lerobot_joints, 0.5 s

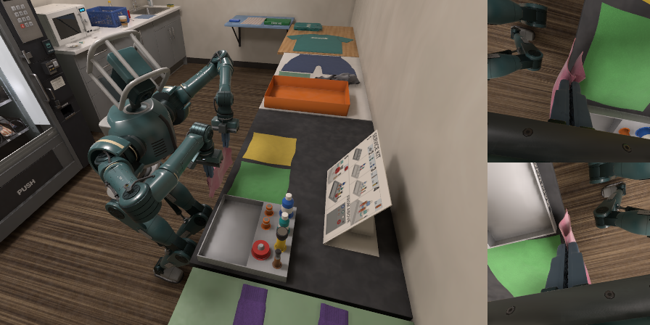R joints 105 40 -85 121 -71 90 -7, 348 -96 178, -1 12 -99, -100 1 1, 2. L joints 129 39 -112 122 -60 73 -16, 348 108 175, 0 -11 -99, 100 0 0, 2. Torso joints 302. Base. Camera 677 -793 863, -20 74 -64, 97 25 -2
{"right_j1.pos": 105.2, "right_j2.pos": 40.1, "right_j3.pos": -84.9, "right_j4.pos": 120.7, "right_j5.pos": -70.9, "right_j6.pos": 89.8, "right_j7.pos": -7.1, "right_grip.pos": 2, "left_j1.pos": 129.1, "left_j2.pos": 39.2, "left_j3.pos": -111.9, "left_j4.pos": 121.7, "left_j5.pos": -60.3, "left_j6.pos": 73.3, "left_j7.pos": -16.4, "left_grip.pos": 2, "t1.pos": 301.7, "forward.pos": 0.0, "left.pos": 0.0, "turn_left.pos": 0.0}

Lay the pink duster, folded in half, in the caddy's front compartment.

{"right_j1.pos": 105.2, "right_j2.pos": 40.0, "right_j3.pos": -84.9, "right_j4.pos": 120.7, "right_j5.pos": -70.9, "right_j6.pos": 89.9, "right_j7.pos": -7.0, "right_grip.pos": 1, "left_j1.pos": 129.1, "left_j2.pos": 39.3, "left_j3.pos": -111.9, "left_j4.pos": 121.7, "left_j5.pos": -60.3, "left_j6.pos": 73.4, "left_j7.pos": -16.5, "left_grip.pos": 2, "t1.pos": 301.7, "forward.pos": 0.2, "left.pos": -74.5, "turn_left.pos": -0.1}
